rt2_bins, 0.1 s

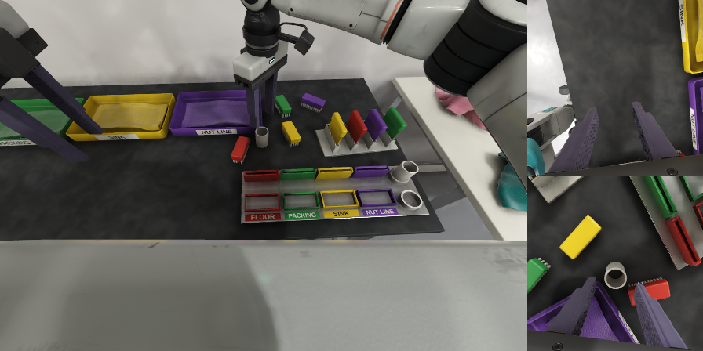R 529 4 114, -1 0 -100, -81 59 1, 56. L 347 311 221, 0 0 -100, 100 1 0, 50. Base. Head 0 60. Camera 137 0 465, 50 0 -87, 0 -100 0

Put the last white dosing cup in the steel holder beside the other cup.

0 128 128 125 128 128 128 142 128 128 128 128 128 128 156 128 128 128 128 128
